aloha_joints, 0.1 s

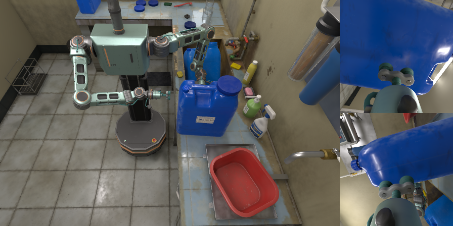R joints 73 -3 69 106 -24 22 -23, 321 301 1144, 8 100 -1, 0 -1 -100, 40. L joints 84 122 14 117 -68 -30 -26, 217 525 1053, 100 -8 3, -3 0 100, 40. Torso joints 820. Camera 1097 269 2039, -58 2 -81, 2 100 2
[1.466, 2.125, 0.245, 2.036, -1.187, -0.518, -0.461, 1.00, 1.282, -0.059, 1.201, 1.850, -0.414, 0.391, -0.404, 1.00, 0.820]

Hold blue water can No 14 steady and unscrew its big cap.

[1.473, 2.151, 0.254, 2.032, -1.163, -0.537, -0.460, 1.00, 1.283, -0.050, 1.199, 1.861, -0.416, 0.391, -0.408, 1.00, 0.819]
